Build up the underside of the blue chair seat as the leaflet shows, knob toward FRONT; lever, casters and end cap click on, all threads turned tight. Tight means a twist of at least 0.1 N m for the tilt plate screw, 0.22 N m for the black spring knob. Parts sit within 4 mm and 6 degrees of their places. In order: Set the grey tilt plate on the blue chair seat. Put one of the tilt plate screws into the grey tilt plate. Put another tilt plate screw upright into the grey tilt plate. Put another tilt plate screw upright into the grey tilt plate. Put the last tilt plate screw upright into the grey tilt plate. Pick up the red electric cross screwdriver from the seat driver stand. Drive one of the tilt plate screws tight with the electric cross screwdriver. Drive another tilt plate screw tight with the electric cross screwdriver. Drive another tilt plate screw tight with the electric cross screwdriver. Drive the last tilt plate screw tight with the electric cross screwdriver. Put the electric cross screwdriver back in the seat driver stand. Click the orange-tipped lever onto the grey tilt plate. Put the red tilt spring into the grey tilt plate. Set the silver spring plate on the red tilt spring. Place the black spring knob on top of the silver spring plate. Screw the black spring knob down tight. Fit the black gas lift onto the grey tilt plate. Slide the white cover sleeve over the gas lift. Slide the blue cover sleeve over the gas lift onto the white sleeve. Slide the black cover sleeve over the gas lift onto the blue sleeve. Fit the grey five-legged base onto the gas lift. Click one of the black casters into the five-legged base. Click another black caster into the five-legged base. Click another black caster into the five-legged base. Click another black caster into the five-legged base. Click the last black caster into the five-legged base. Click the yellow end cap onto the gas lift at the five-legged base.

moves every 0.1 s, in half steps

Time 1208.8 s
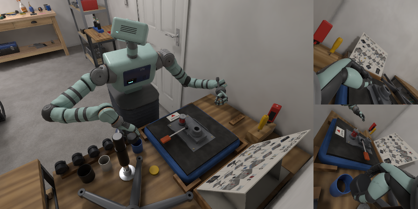C539 R462669396501600501599499486048t513510604i518570605m503571605e366633403 L587660451423509437437499578000t512465604i518458605m504459605e553678543

R583466562500488500500
R583470562500490500500e603524458
R585474560499490498500
R586476558499492498500
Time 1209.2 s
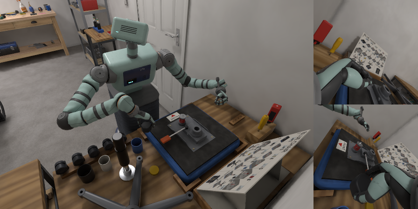C539 R479664408500600501600500493048t513510604i518570605m503571605e388637394 L587660451423509437437499578000t512465604i518458605m504459605e553678543

R588476557500492500500
R589478555502492499500
R591482552500492500500e614504500
R592486548499494498500
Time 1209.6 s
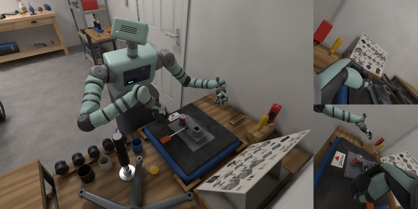C539 R502659422499600501600501500048t513510604i518570605m503571605e415636391 L587660451423509437437499578000t512465604i518458605m504459605e553678543

R595488545499494498500
R598490540499494498500
R599494536499494498500
R585496531
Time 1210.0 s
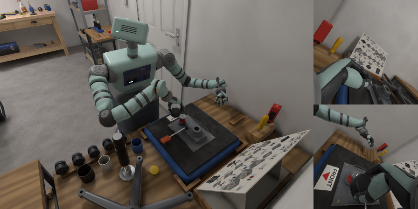C539 R524658432499600500600501505048t513510604i518570605m503571605e439634396 L587660451423509437437499578000t512465604i518458605m504459605e553678543

R564496522501498498500
R539496512501498498500
R513496503
hold
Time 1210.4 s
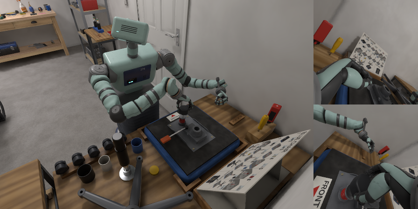C539 R534658435499600500600501507048t513510604i518570605m503571605e448633401 L587660451423509437437499578000t512465604i518458605m504459605e553678543

hold
hold
hold
hold
R496496499
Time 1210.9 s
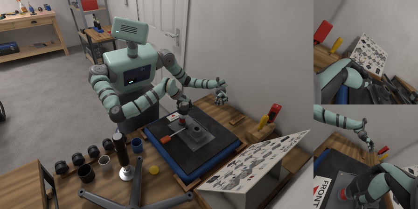C539 R534658435500600500600500507048t513510604i518570605m503571605e447633401 L587660451423509437437499578000t512465604i518458605m504459605e553678543

hold
hold
hold
R492500500502500491500
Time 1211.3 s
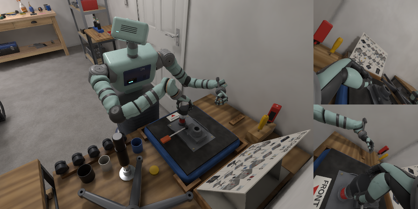C539 R534658435501600501600499506048t513510604i518570605m503571605e447633400 L587660451423509437437499578000t512465604i518458605m504459605e553678543

R487502499504500484500
R488500501505500486500
R490500501504500491500
hold
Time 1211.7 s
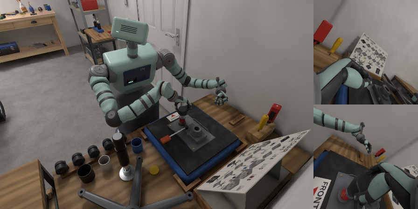C539 R532659435509599504599490506048t513510604i518570605m503571605e442639399 L587660451423509437437499578000t512465604i518458605m504459605e553678543

R499496502499500498500
R499496502
hold
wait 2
R496498501502500499500
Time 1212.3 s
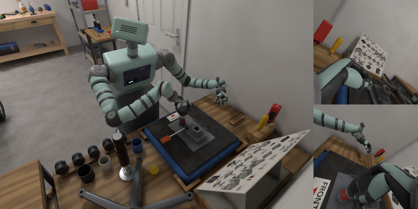C539 R532659435510599503599490506048t513510604i518570605m503571605e442639399 L587660451423509437437499578000t512465604i518458605m504459605e553678543

R496500499505500497500e495518503
R496500499
R496502501
R497502503
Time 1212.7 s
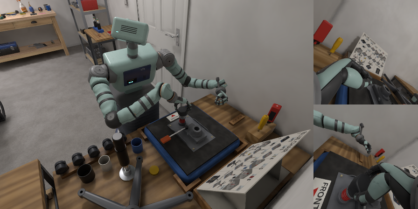C539 R532660435511599506599488506048t513510604i518570605m503571605e441642400 L587660451423509437437499578000t512465604i518458605m504459605e553678543

R499502502
R498504501
R498504501
hold
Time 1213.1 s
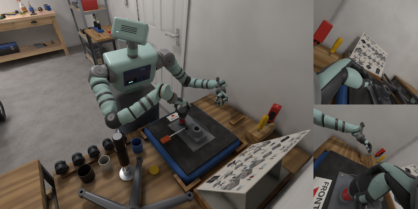C539 R532661435511599506599489506048t513510604i518570605m503571605e440643400 L587660451423509437437499578000t512465604i518458605m504459605e553678543

hold
hold
hold
R496500501500504500500
R496502501500508500500
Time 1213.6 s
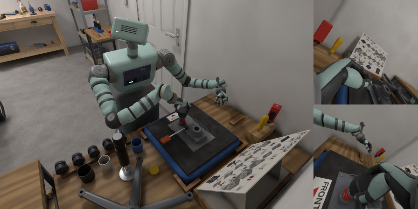C539 R532662435511599506599489505048t513510604i518570605m503571605e440643400 L587660451423509437437499578000t512465604i518458605m504459605e553678543

R497502503500516500500
R499502502500524500500
R499502502498532501500
R498500501498536501500
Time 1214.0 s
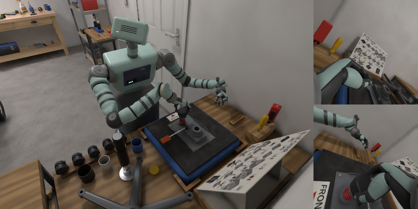C539 R532662435512599503599489487048t512510604i518570605m503571605e442643401 L587660451423509437437500578000t512465604i518458605m504459605e553678543

R498500501500536500500
R499500502500536500500
R499500502500536500500
R499500502499536498500
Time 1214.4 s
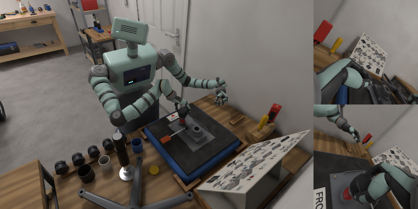C539 R532662435512599501593489464048t512510604i518570605m503571605e446642403 L587660451423509437437499578000t512465604i518458605m504459605e553678543

R498500501498536499500
R499500502498534501500
R499500502500522500500
hold
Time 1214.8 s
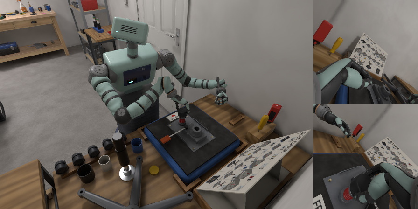C539 R532662436512599497580489441048t512510604i518570605m503571605e451642406 L587660451423509437437499578000t512465604i518458605m504459605e553678543

Rt502521496m501492499
hold
R498496501
hold
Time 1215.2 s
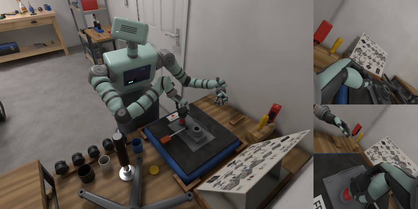C539 R532662436512599497580489441048t512510604i518570605m504571605e451642406 L587660451423509437437499578000t512465604i518458605m504459605e553678543

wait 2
Rt502518498i499488499m500493500
Rt501508500i499495500m500497500
Rt500499500i500501500m500501500
hold
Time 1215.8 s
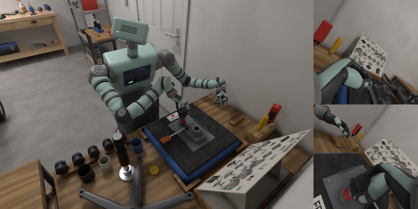C539 R533662435512599497580489441051t513508604i518571606m504572606e451642406 L587660451423509437437499578000t512465604i518458605m504459605e553678543

Rt500499500i500502500m500502500
Rt500498500i500502500m500502500
Rt500495500i500504500m500504500
Rt500490500i500509500m500509500
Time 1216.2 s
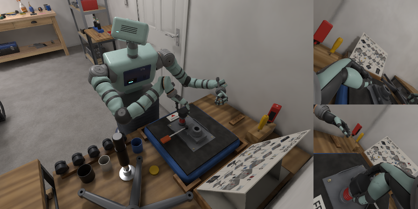C539 R533662435512599497580489441059t512505604i518576606m504576606e451642406 L587660451423509437437499578000t512465604i518458605m504459605e553678543

Rt500486500i500511500m500514500
Rt500486499i500511499m500512500
Ri500507498
hold
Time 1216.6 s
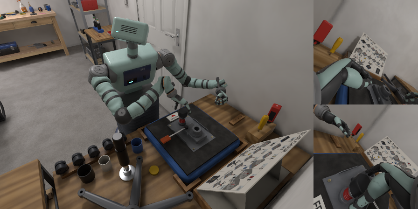C539 R533662436512599497580489441081t512490603i518587605m503589606e451642406 L587660451423509437437499578000t512465604i518458605m504459605e553678543

hold
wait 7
R497498503
hold
hold
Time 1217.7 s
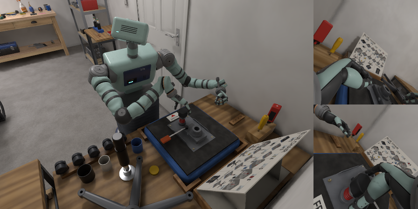C539 R532662436512599497580489441081t512489603i518586605m503590606e451642406 L587660451423509437437499578000t512465604i518458605m504459605e553678543

hold
R520496480504500514500
R541496466507500525500
R552498486505500517500
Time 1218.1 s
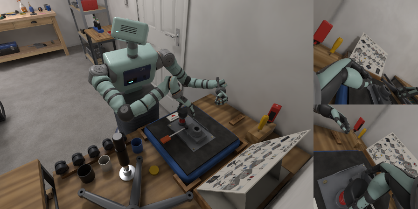C539 R538663432500600500581500441081t512483601i518586605m503590606e455638408 L587660451423509437437499578000t512465604i518458605m504459605e553678543

R555498510
R554496494t499509504
R547498469t496510504
R521498447t495510503
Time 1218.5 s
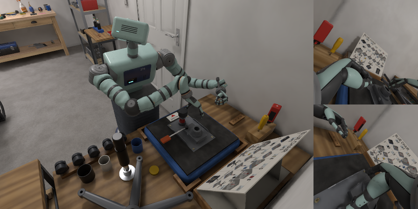C539 R550663430499600501580501440081t520488603i518586605m503590606e463635414 L587660451423508437437499578000t512465604i518458605m504459605e553678543

R492496438t492509503
R461498446t488505501
R442498468t488499499
R440496502t492494498
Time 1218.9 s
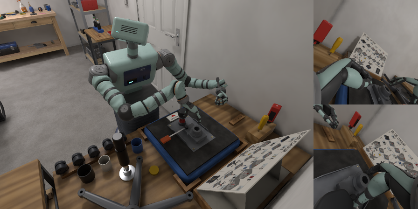C539 R541663420500600500580500440079t509497605i518586605m503590606e456636408 L587660451423509437437499578000t512465604i518458605m504459605e553678543

R452496530t499493498
R476498550t504494499
R502498560t506494499
R531498554t511496500
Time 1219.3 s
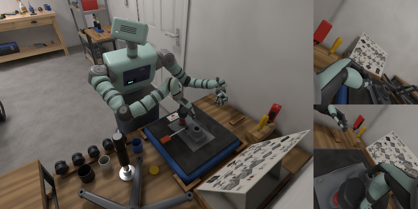C539 R538663430500600500581500441081t502483599i518587605m503590606e455638407 L587660451423509437437500578000t512465604i518458605m504459605e553678543

R554496537t515502502
R559498505t514510505
R552500471t506512505
R523500448t500510504
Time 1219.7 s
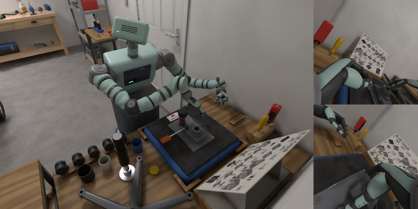C539 R549663429499600500581501441081t521488603i518587605m503590606e463635414 L588660451423508437437499578000t512465604i518458605m504459605e553678543

R492496440 L494494500499500498500
R464494450t495504501
R444496468t489500500
R440498500t490493498
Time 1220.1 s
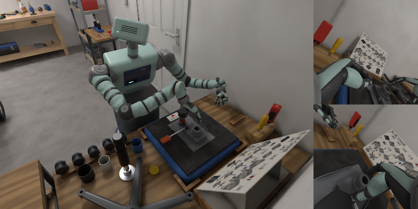C539 R542663420500600500580500440073t517502606i518587605m503590606e456636408 L587660451423509437437500578000t512465604i518458605m504459605e553678543

R448498531t490487497
R475498552t496486496
R503498564t501487496
R532496558t508492498
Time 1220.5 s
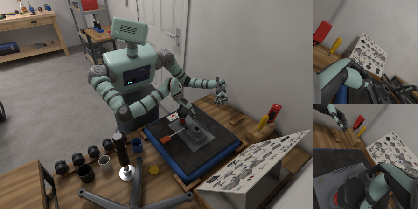C539 R538663430500600500581500441081t501484599i518587605m503590606e455638408 L587660451423509437437500578000t512465604i518458605m504459605e553678543

R554496537t512499501
R561498502t513505503
R552500469t505508503
R521498449t500509503
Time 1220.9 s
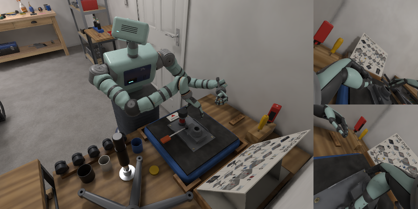C539 R550663430499600500580501441081t521485601i518588605m503590606e463635414 L588660452423509437437500578000t512465604i518458605m504459605e553678543

R492496440t498509503
R463496446t491509503e464502466 L494494500
R443498466t488504502e452508461
R440500500t489497500
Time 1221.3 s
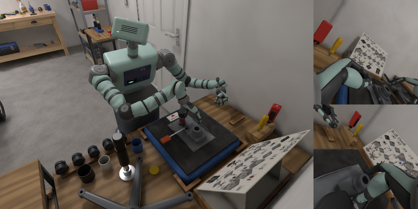C539 R543663420500600500580500440074t518502606i518588605m503590606e456636408 L587660451423509437437500578000t512465604i518458605m504459605e553678543

R448498531t491493499
R475496552t496492498
R503496564t500491498
R532498556t508493499
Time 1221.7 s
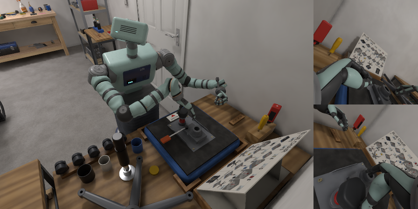C539 R537664430500600500581500441081t497487600i518588605m503590606e454638407 L587660451423509437437500578000t512465604i518458605m504459605e553678543

R554496537t515499501
R564494506t519506504
R560498469t512511504
R527500447t502510503
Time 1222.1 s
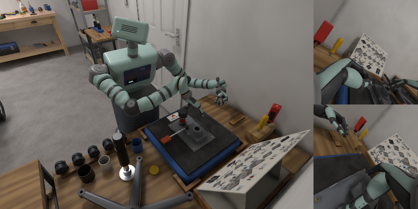C539 R550664430499600500581501441081t521489602i518588605m503590606e463635414 L588661452423508437437500578000t512465604i518458605m504459605e553678543

R492496438t498509503
R461494448t495507502
R447496467t491502501
R463498485t491495499
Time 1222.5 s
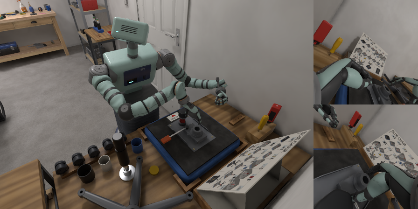C539 R543664419500600500580500440073t518503606i518588605m503590606e456636408 L587660451423509437437500578000t512465604i518458605m504459605e553678543

Rt492491498
Rt495492498
R498498501t498492499
Rt500493499
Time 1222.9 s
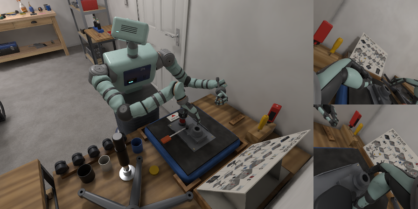C539 R542664419500600500581500441081t511493604i518588605m503590606e455637407 L587660451423509437437500578000t512465604i518458605m504459605e553678543

Rt501494499
R489496507t502495499
R473496522
R467498540t503496498
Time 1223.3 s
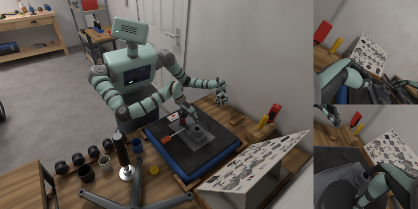C539 R538664422500600500581500441081t509490603i518588605m503590606e453637406 L587660451423509437437500578000t512465604i518458605m504459605e553678543

R485498558
R511498563501500502500t508497500
R541498551t512502502
R557498526t513507505
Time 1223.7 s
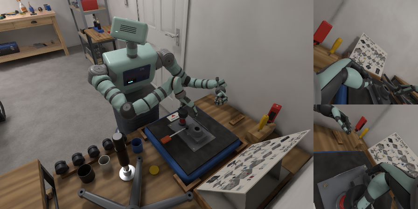C539 R542664433499600500581501441081t514479598i518588605m503590606e459637410 L587660452423509437437500578000t512465604i518458605m504459605e553678543

R556500491t508512506
R540498464t503513505
R510496445t499510504
R483494445t497506502
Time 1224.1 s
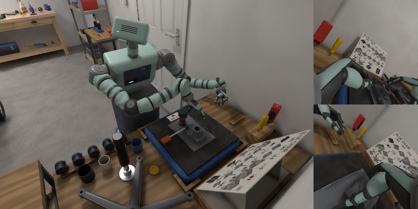C539 R550664427499600500581501441081t524492604i518588605m503590606e463635413 L587660451423509437437500578000t512465604i518458605m504459605e553678543

R456496454
R442498476499498498500t490497500
R440496508t490491498
R452498536t487482496e479506485
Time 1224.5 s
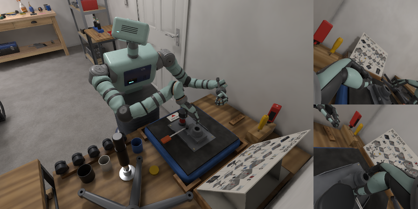C539 R540664421500600500580500440061t518515608i518588605m503590606e454637407 L587660451423509437437500578000t512465604i518458605m504459605e553678543

R474500559t485471493
R486496572501494502500t494466491
R477498568500488500500t505460491
R472498551500488500500t514466492
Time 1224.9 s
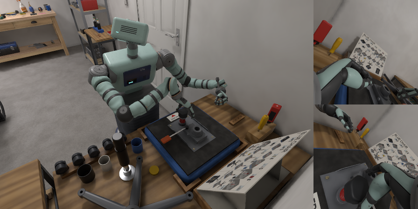C539 R536664432500600500583500445081t500488601i518588605m503590606e454638407 L587660451423509437437500578000t512465604i518458605m504459605e553678543

R482498519500494500500t513491499
Rt508505503
Rt505507504
hold
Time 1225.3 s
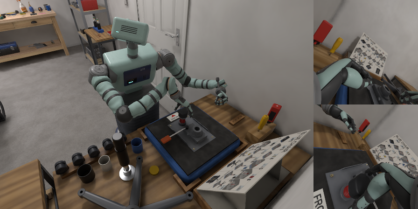C539 R534664434500600500585500447081t512486602i518588605m503590606e453638406 L587660451423509437437500578000t512465604i518458605m504459605e553678543

R497496503500496500500t501508503i500495501m500496500
R497496503500482500500t500512502i500490501m500490500
R498498501500468500500t500505502i500497501m500500499
R498498501500458500500t500513502i500494500m500496500
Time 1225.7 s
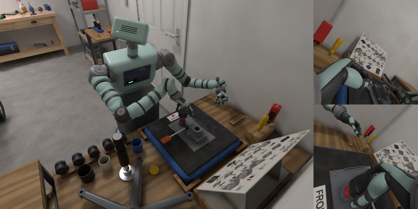C539 R534664434499600500591501459073t513496605i518580607m504584606e451639405 L587660451423509437437500578000t512465604i518458605m504459605e553678543

R496496501499452498500t500502500i500501499m500497500
R496498501499448498500t500502499i500500499m500495500
R496498501500448500500t500499499i500500499m500495500
R498498501500448500500t500503500i500498500m500498500
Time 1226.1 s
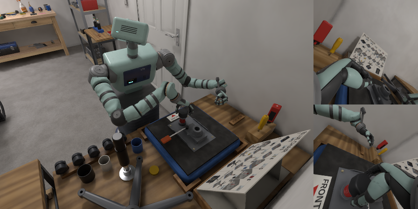C539 R534665434500600500600500501066t513500605i518579606m504579605e447642403 L587660451423509437437500578000t512465604i518458605m504459605e553678543

R498498501502454499500t500519500i499488500m500493499
R496498499500466500500t499500500i500501500m500499500
R496496499500478500500t500496499i500502499
Rt499493499
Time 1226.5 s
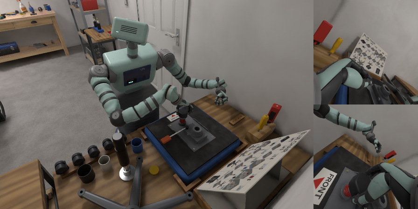C539 R534665434500600500597500523061t513504605i518576606m504577605e446642403 L587660451423509437437500578000t512465604i518458605m504459605e553678543

R499498502t500497500
Rt500499500
hold
Rt500504500i500494501m500496500
Rt500504500m500495500
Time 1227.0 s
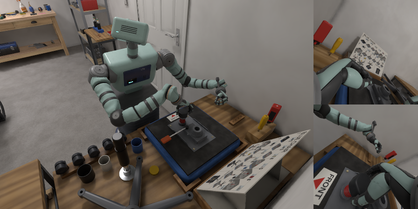C539 R534665434500600500597500524062t513501605i518576605m504577605e446642403 L587660451423509437437500578000t512465604i518458605m504459605e553678543

Rt500504500i500495500m500495500
Rt500504500i500497500m500495500
Rt500504500i500496500m500495500
Rt500499500i500496500m500495500
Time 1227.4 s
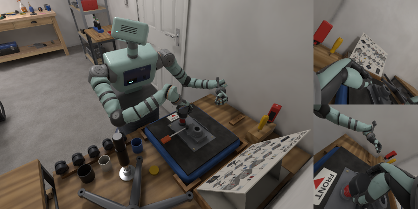C539 R534665434500600500597500524053t513505605i518571606m504570605e446642403 L587660451423509437437500578000t512465604i518458605m504459605e553678543

Ri500501500m500495500
Rt500510500i500495500m500497500
Rt501524497i500486498m500493498
Rt502535493i499478496m500489497
Rm500488497
R498496501t503535492i499476495m500486497
hold
Rt504535491
Ri499477495
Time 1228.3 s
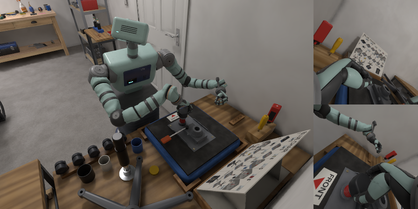C539 R534665434500600500597500524048t512508605i518568606m503567605e446642403 L587660451423509437437500578000t512465604i518458605m504459605e553678543

R498496501499504498500
R498496501499516498500
R498496501500524500500
R498496499500528500500
